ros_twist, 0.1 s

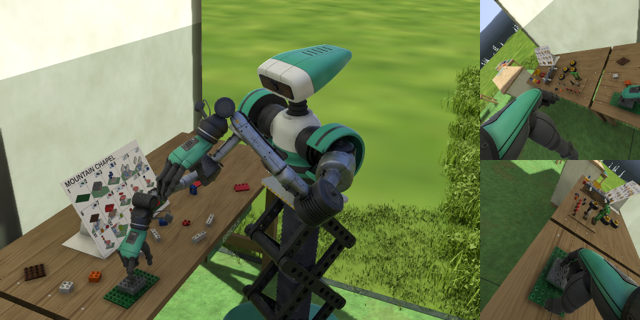R 598 -3 836, -15 1 -99, 84 53 -12, 48, tips 16 3 125, 15 90 125, 6 44 73, -10 40 64, -22 39 57. L 544 230 1239, 0 0 -100, -100 0 0, 96, tips 15 12 123, 21 -106 124, 4 -106 125, -13 -107 122, -28 -104 102. Base. Camera 941 1166 1798, -46 -78 -43, -87 50 3

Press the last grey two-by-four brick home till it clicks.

right_twist: {linear: {x: -0.016, y: -0.011, z: -0.025}, angular: {x: 0.00, y: 0.05, z: -0.01}}
right_gripper: {position: 0.049}
right_thumb: {thumb_x: 0.000, thumb_y: 0.000, thumb_z: 0.000}
right_index: {index_x: 0.000, index_y: 0.000, index_z: 0.000}
right_middle: {middle_x: 0.000, middle_y: 0.000, middle_z: 0.000}
right_ring: {ring_x: 0.000, ring_y: 0.000, ring_z: 0.000}
right_little: {little_x: 0.000, little_y: 0.000, little_z: 0.000}
left_twist: {linear: {x: 0.000, y: 0.000, z: 0.000}, angular: {x: 0.00, y: 0.00, z: 0.00}}
left_gripper: {position: 0.096}
left_thumb: {thumb_x: 0.000, thumb_y: 0.000, thumb_z: 0.000}
left_index: {index_x: 0.000, index_y: 0.000, index_z: 0.000}
left_middle: {middle_x: 0.000, middle_y: 0.000, middle_z: 0.000}
left_ring: {ring_x: 0.000, ring_y: 0.000, ring_z: 0.000}
left_little: {little_x: 0.000, little_y: 0.000, little_z: 0.000}
cmd_vel: {linear: {x: 0.000, y: 0.000}, angular: {z: 0.00}}
